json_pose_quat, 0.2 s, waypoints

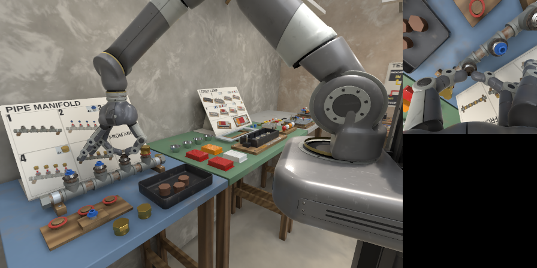R 645 65 950, 0 0 -100, 84 54 0, 7, tips 0 -17 158, 30 118 163, 0 13 160, -30 114 166. Base. Camera 119 510 1199, 45 -85 -27, -88 -47 -1
{"arm": {"position": [0.645, 0.065, 0.950], "rotation": [0.001, 0.481, 0.877, 0.000], "gripper": 0.007, "thumb": [0.000, -0.017, 0.158], "index": [0.030, 0.118, 0.163], "middle": [0.000, 0.013, 0.160], "ring": [-0.030, 0.114, 0.166]}, "base": [0.000, 0.000, 0.000]}

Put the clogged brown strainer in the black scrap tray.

{"arm": {"rotation": [0.001, 0.482, 0.876, 0.001], "gripper": 0.000, "thumb": [0.000, -0.015, 0.157], "index": [0.030, 0.113, 0.166], "middle": [0.000, 0.010, 0.159], "ring": [-0.030, 0.118, 0.163]}}
